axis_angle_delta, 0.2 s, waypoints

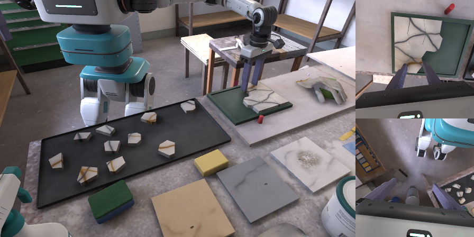R 321 -189 291, 0 0 -100, 0 100 0, 128. L 68 659 49, 0 0 -100, 75 -66 0, 54. Camera 870 540 508, -75 -17 -64, -21 98 -2

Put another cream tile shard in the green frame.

right position: 0.0 0.0 0.0
left position: 0.0 -0.1 0.0; rotation: 0.97 0.21 0.15 0.1; gripper: 6.9
